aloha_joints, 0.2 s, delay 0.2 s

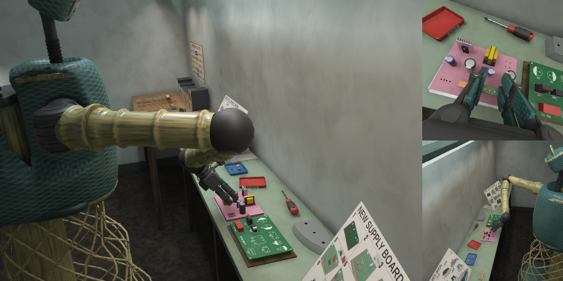R joints 94 33 54 132 30 75 114, 597 -48 74, 60 4 -80, 7 -100 0, 31. Torso joints 727. Camera 344 -1323 778, 14 93 -34, 98 -18 -7
[1.643, 0.567, 0.945, 2.307, 0.531, 1.303, 1.992, 0.27, 0.727]

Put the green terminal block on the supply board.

[1.710, 0.738, 0.880, 2.360, 0.496, 1.216, 1.909, 0.18, 0.727]
